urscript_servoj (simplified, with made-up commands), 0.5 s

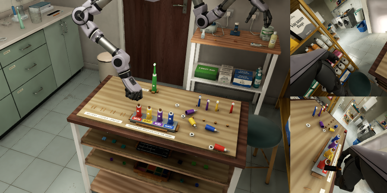R joints -50 41 111 10 -29 17, 206 -448 154, -9 -17 -98, 97 18 -13, 1, tips 14 34 108, 22 55 109, 5 45 63, -12 43 56, -28 40 50. L joints 24 2 120 2 -107 1, 520 278 461, 0 0 -100, -100 0 0, 96, tips 15 12 123, 26 -105 124, 5 -106 125, -16 -106 122, -40 -102 103. Torso joints 781. Base. Camera 975 -1224 953, -54 61 -58, 75 66 0
right: servoj([-0.8744, 0.7075, 1.9334, 0.1683, -0.5076, 0.2984])
right: rq_move(252)
right: set_thumb([0.014, 0.034, 0.108])
right: set_index([0.022, 0.055, 0.109])
right: set_middle([0.005, 0.045, 0.063])
right: set_ring([-0.012, 0.043, 0.056])
right: set_little([-0.028, 0.040, 0.050])
left: servoj([0.4239, 0.0362, 2.0915, 0.0366, -1.8689, 0.0191])
left: rq_move(0)
left: set_thumb([0.015, 0.012, 0.123])
left: set_index([0.026, -0.105, 0.124])
left: set_middle([0.005, -0.106, 0.125])
left: set_ring([-0.016, -0.106, 0.122])
left: set_little([-0.040, -0.102, 0.103])
set_torso([0.781])
set_base([0.000, 0.000, 0.0000])

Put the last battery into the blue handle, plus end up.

right: servoj([-0.6409, 0.2803, 1.9162, -0.4315, -0.6697, 0.2187])
right: rq_move(255)
right: set_thumb([0.018, 0.046, 0.102])
right: set_index([0.021, 0.043, 0.102])
left: servoj([0.4237, 0.0348, 2.0911, 0.0357, -1.8687, 0.0187])
